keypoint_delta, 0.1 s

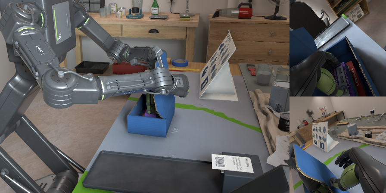R 97 402 1070, -24 55 80, 95 -1 30, 39, tips 14 19 125, 21 73 126, 4 73 125, -12 74 122, -28 76 109. L 30 534 1173, 0 100 0, 11 0 99, 63, tips 15 -8 124, 21 -85 125, 4 -86 125, -13 -85 122, -28 -88 110. Base. Camera 1324, 0 38 92, 100 0 0

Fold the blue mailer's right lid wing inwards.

R494505499535488519491489500t503522494i500490498m500496499r500496500l500496500 L500504500498500496499500505t500498500i500500500m500498501r500500500l500501500 B500500500
